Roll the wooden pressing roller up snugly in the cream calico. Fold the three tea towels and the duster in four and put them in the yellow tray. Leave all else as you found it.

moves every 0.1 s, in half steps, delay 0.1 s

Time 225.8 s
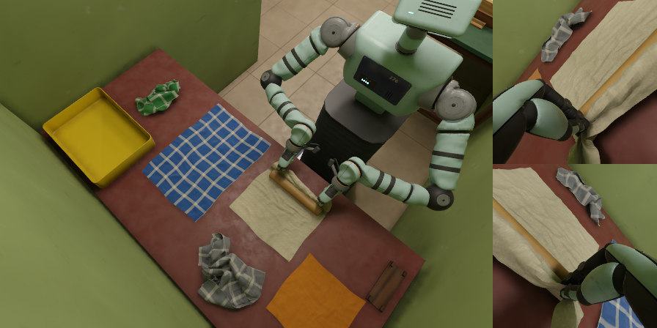C566 R543777366500600500431500427000t513533605i519541605m504537604e531741453 L579778332500600500569500572000t512462603i518464603m504462604e666731322

L500496500
hold
R500496502
hold
R498496498 L498496498502500500500
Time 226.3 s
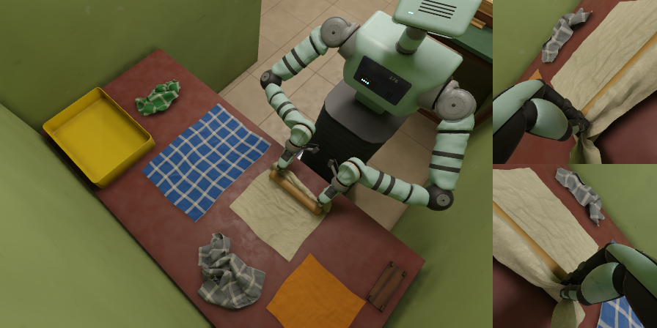C566 R543776366500600500431500427000t513533605i519541605m504537604e531741452 L579778332500600500569500572000t512462603i518464603m504462604e665731322

R493496493502500498500 L495494493
R490496490 L492494489502498498500
R488496488504500497500 L490494488503498495500
R488496488503500495500 L487494486505500495500
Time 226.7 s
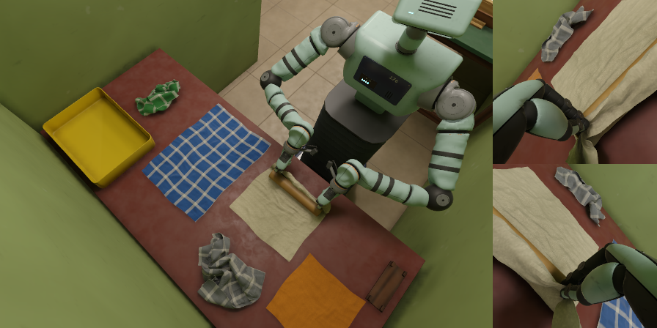C566 R540776364502600502432503427000t513533605i519541605m504537604e530740450 L577777329502600502568497573000t512462603i518464603m504462604e663730322

R488498488503500495500 L487496486506500497500
R485496486504500497500 L488496488504500497500e483486495
R487496486503500495500 L488496488503500495500e481486495
R488498488505500495500 L485496486505500495500
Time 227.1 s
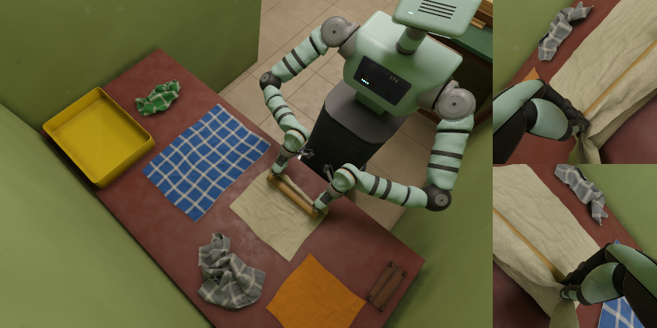C566 R537776360505600505432507427000t513533605i519542605m504537604e530738447 L574777326505600506568492573000t512462603i518464603m504462604e660727321

R488498488505500495500 L485496486505500495500
R485498486505500495500 L487496486505500495500
R485498486505500495500 L487498486505500495500
R487498486505500495500 L487500486505500495500
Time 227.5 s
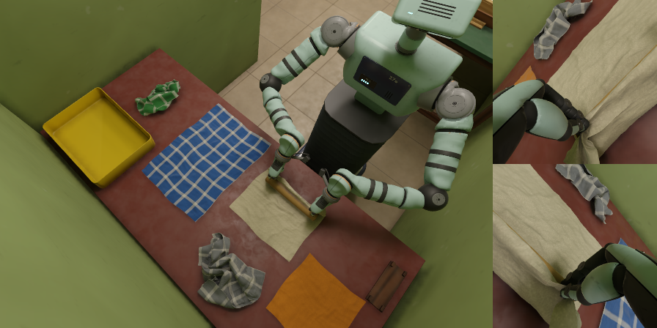C566 R534776358509599509432513428000t513533605i519542605m504537604e530736444 L571777323509599510568487572000t512462603i518464603m504462604e657726321

R488500488507500493500m501489493 L488500488507500495500
R488500488507500493500 L488500488507500493500
R487502486509500492500 L487500486507500493500
R487504486509500492500 L487502486509500492500
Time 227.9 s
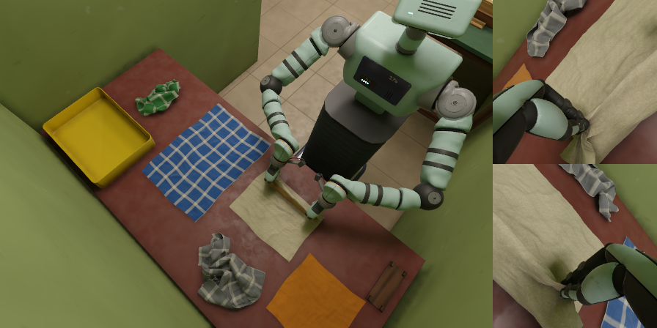C566 R532777354514598515433521429000t513533605i519542605m504537604e530734440 L568778320514598515567479571000t512462603i518464603m504462604e653724321

R488504488509500492500 L490504488509500492500
R490502492507500493500 L490502492507500493500
R493502493505500493500 L493500493505500495500
L497498496504500497500
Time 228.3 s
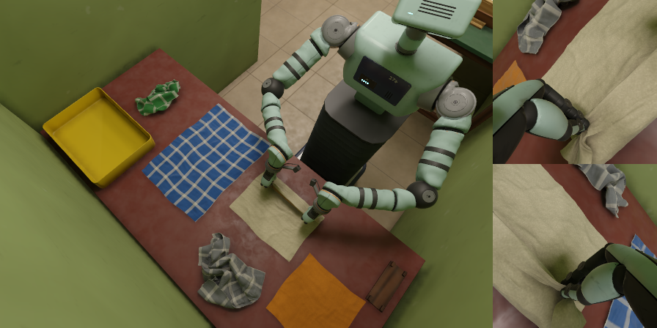C566 R529779352521595522435530431000t513534605i519542605m504538604e531731434 L566779317520595522565470570000t512462603i518464603m504462604e647723323

hold
hold
hold
L500498502
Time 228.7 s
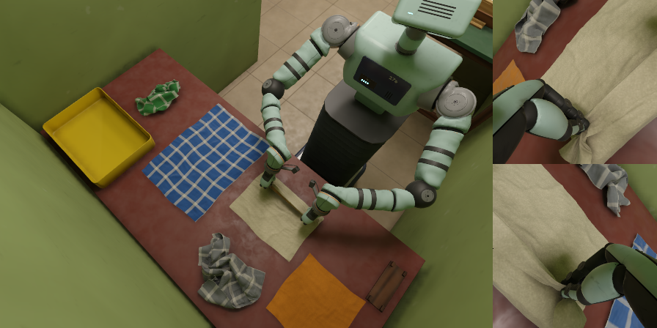C566 R529779351521595522435530431000t513534605i519542605m504538604e532731433 L566779317521595523565469569000t512462603i518464603m504462604e647723323

hold
hold
hold
hold
hold
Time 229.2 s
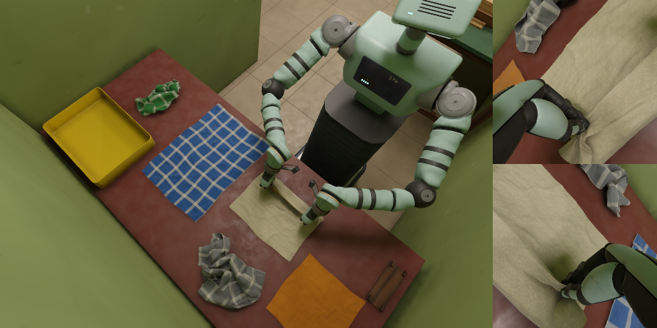C566 R529779351521595522435530431000t513534605i519542605m504538604e532731433 L565779317521595522565470569000t512462603i518464603m504462604e647723323

hold
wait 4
R498498498504500499500 L498498498502500498500
R495500493506500497500 L495500495503500495500
R492502489505500495500 L490502492505500495500
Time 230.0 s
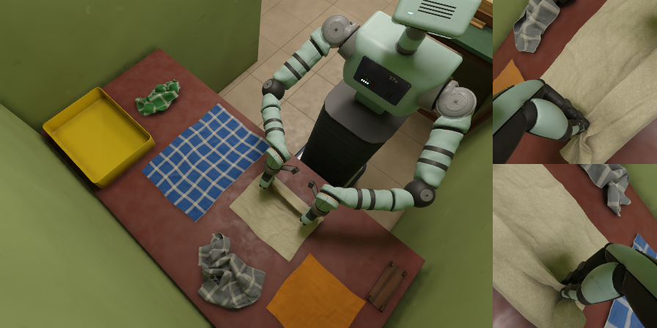C566 R528779351522595523435532431000t513534605i519542605m504538604e532731433 L565779317522595524565468569000t512462603i518464603m504462604e646723323

R490504490507500495500 L488504490505500495500
R488506490507500495500 L488506490505500495500
R490508492505500495500 L490508490503500495500
R493510493 L492508491503500495500
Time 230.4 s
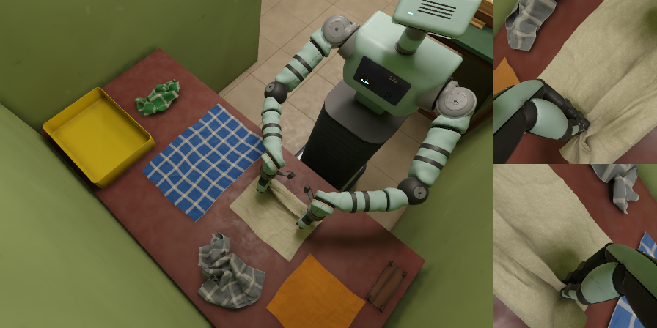C566 R526781348526592528436538433000t513534605i519542605m504538604e534729427 L562781314526593528563462568000t512462603i518464603m504462604e641722325

R495510495502500498500 L495510495
R495508497 L497510496502500498500
R497506496502500500500 L498508498
R500504500
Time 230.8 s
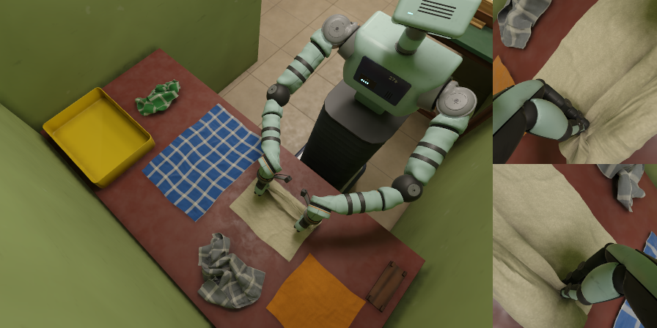C566 R524784346528591530437541434000t513534605i519542605m504538605e536727423 L561784312528591530562459567000t512462603i518464603m504462604e636722328

hold
L502496502
hold
hold
R500496502
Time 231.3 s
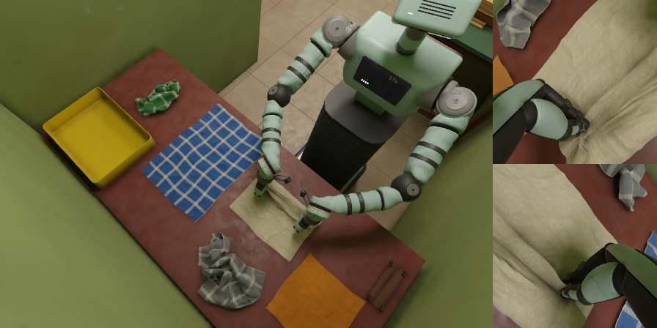C566 R524784347528591530437541434000t513534605i519542606m504538605e537727423 L561784312528591529562459567000t512462603i518464603m504462604e636722328

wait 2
Rt505534480i495476486m501491494 Lt506471482i497517489m501510494
Rt502519491i498489494m500501498 Lt503486492i499503497m500499498
Rt500498498i499506499m500511500 Lt502507500i501488502m500488501
Rt499488500i498512500m500515501 Lt501516501i500483502m500485501
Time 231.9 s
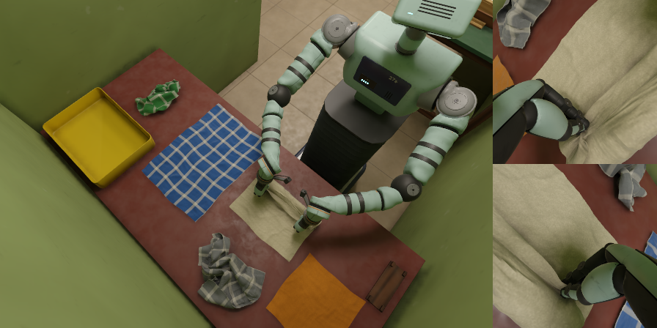C566 R524784346528591530437541434000t513534605i520542606m503539604e537727423 L561784312528591529562459567000t512462603i518463604m503461604e636722328

Rt499485500i495516500m500516501 Lt502520502i500485501m500484501
Rm500511501 Lt501513502i500489501m500490501
Ri499505500m500505500 Lt500505500
Rt500499500 Li500498500
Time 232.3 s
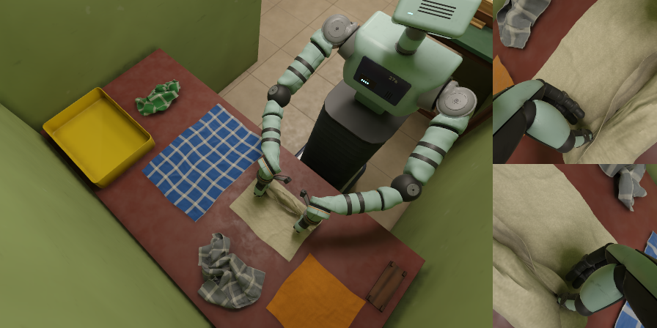C566 R524784346528591530437541434021t513523604i518557605m503556605e537727423 L561784312528591529562459567020t513478604i518446605m503445605e636722328

Ri500499500 Lt500499500
Ri500499500
hold
hold
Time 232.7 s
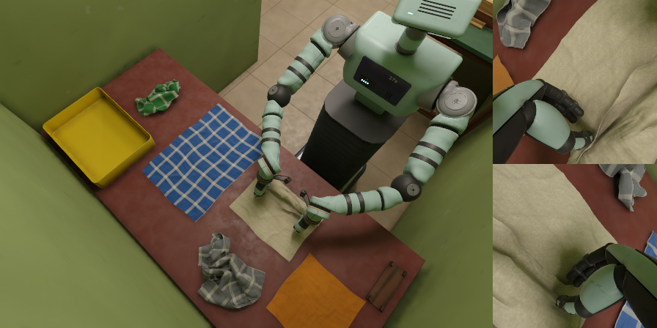C566 R524784346528591530437541434023t513521604i517557605m503557605e537727423 L561784312528591529562459567022t513478604i518444605m503443606e636722328

R500496500498500500500 L500498500
R493496497496498501500 L497498492498500502500
R486496492494498503500 L492496487497500505500
R484496489493500505500 L487496484493500507500
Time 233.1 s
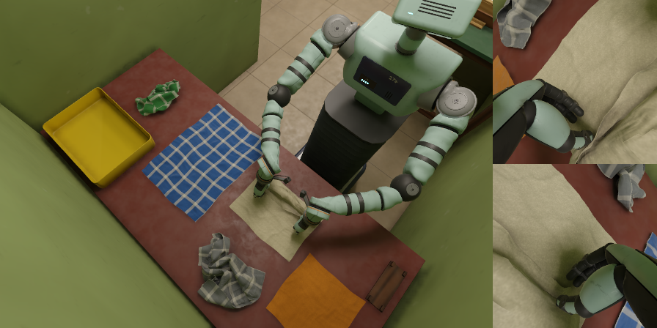C566 R523784346527592529437540433023t513522604i517557605m503557605e536727423 L560785311527592529563460567022t513478604i518444605m503443606e636722328

R483494485491500508500 L485494482491500508500
R483492483490500510500 L484492480492500510500
R483488485488500510500 L487490482490500510500
R486486488488500512500 L489486484488500512500
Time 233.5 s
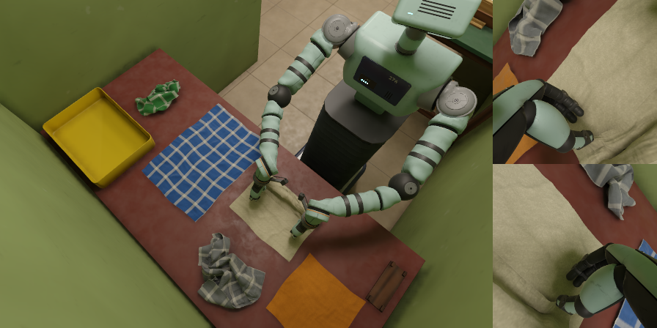C566 R519784342522595524436532431023t513522604i517557605m503557605e537726421 L556784307522595524565467569022t513478604i518444605m503443606e634722329

R486484492486500513500 L492482487486500513500
R489478498486500513500 L497478492486500513500
R490472504488500512500 L499474494486500513500
R491472506488500510500 L501472496488500512500
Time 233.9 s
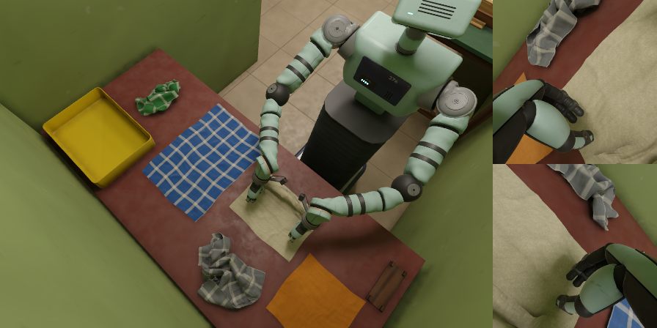C566 R515781339513598514433519428023t513522604i517557605m503557605e535727424 L554781303513598514567480572022t513478604i518444605m503443606e637722327

R493472505490500510500 L502470498490500510500
R493468507492500510500 L502470498491500508500
R493472509491500508500e485492517 L504472497493500507500
R495478509493500505500e486492513 L504476501495500507500
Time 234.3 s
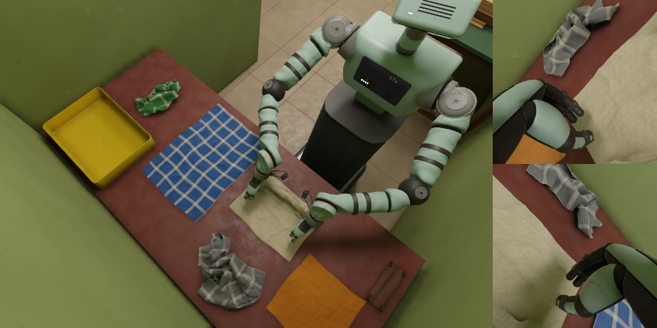C566 R513775340505600506432508427023t513522604i517557605m503557605e531727429 L554775301506600506568492573022t513478604i518444605m503443606e641721324

R497482507496500503500e493496505 L504482501497500505500
L502490502
hold
hold
